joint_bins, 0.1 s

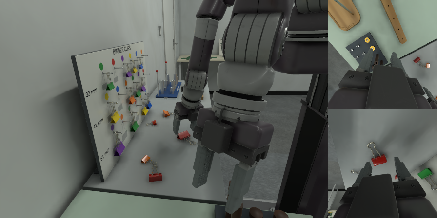R joints -45 52 51 63 -51 22 -28, 368 29 62, 20 -21 -96, 84 54 6, 67. L joints 50 7 70 88 17 0 -16, 281 453 192, 17 20 -97, 77 -64 0, 53. Torso joints 840. Base. Camera 310 678 425, 19 -90 -39, -98 -19 -5

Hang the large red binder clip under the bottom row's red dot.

125 127 131 128 120 133 131 183 128 128 127 129 128 128 128 143 128 128 128 128
